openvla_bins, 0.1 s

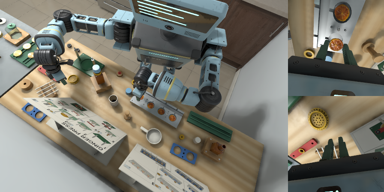R -460 -84 879, -8 44 89, 62 72 -30, 15. L -20 0 908, -8 44 89, -51 75 -42, 39. Base. Camera 888, 8 -44 -89

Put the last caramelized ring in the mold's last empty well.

128 128 128 128 128 128 35 128 129 128 128 128 128 86 128 128 128
